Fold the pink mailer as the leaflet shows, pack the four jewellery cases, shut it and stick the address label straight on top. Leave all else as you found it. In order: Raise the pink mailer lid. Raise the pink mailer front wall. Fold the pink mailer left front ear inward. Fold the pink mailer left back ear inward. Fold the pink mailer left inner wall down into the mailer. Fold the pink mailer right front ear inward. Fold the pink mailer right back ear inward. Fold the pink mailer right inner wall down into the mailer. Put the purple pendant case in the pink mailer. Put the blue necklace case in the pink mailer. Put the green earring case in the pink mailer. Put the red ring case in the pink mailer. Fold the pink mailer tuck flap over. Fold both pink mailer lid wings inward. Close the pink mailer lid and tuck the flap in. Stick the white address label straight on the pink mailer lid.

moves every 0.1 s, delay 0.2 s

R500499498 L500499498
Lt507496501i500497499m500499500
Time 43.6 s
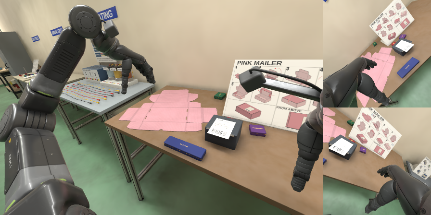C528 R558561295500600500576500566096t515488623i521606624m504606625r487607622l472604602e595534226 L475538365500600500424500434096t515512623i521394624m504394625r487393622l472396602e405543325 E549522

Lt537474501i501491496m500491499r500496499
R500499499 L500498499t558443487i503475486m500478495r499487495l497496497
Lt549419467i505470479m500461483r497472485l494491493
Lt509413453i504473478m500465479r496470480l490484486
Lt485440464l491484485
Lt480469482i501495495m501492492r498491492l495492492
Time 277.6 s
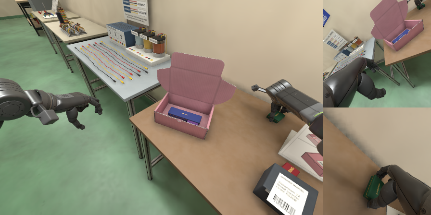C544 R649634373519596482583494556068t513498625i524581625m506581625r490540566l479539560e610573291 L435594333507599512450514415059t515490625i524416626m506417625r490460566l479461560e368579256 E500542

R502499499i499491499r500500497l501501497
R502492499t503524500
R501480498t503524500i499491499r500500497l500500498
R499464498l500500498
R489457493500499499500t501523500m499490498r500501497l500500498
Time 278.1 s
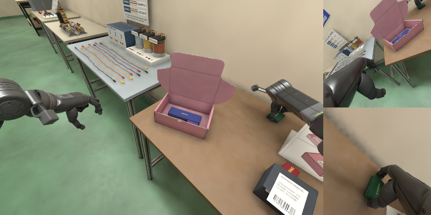C544 R649634373520596482583494556064t514500625i524579625m507579625r490540561l479540555e610572290 L435594333507599512450514415059t515490625i524416626m506417625r490460566l479461560e368579256 E500542

R477458486500497500500
R465465479500496500500l500501498e522485477
R459471475500496500500e519486479
R455474474499496500500t500523500r499501499
R453475474499495501500
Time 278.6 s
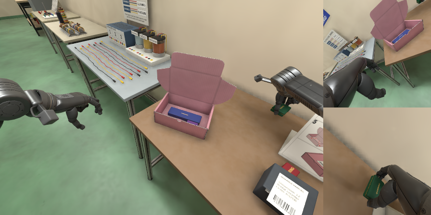C544 R641615369521596484581492559064t515500625i523580626m506579625r490541557l479540552e618565283 L435594333507599512450514415059t515490625i524416626m506417625r490460566l479461560e367579255 E500542

R451478475499495501500
R449484476499495501500r500502499l500501500
R447492479499495501500
R446502484499495501500e494501509
R445511487499495500500e490504514
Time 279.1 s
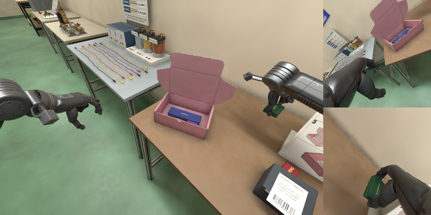C544 R618605357523596485576492565064t514500625i523580626m506580625r490542556l478541551e623562276 L435595333507599512450514415059t515490625i524416626m506417625r490460566l479461560e367579256 E500542

R445514489499495500500e487508517
R456512491e488508515
R476506495500498501500
hold
Rt500523500m500490498
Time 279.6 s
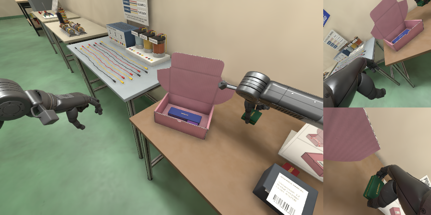C544 R595608351524596487570492571064t514500625i523580626m506580625r490543556l478542551e619564282 L435595333507599512450514415059t515490625i524416626m506417625r490460566l479461560e368579256 E500542

hold
R500499500
hold
R499496500e498507500 L500496499
R500489499e495518498 L500489499e500491499
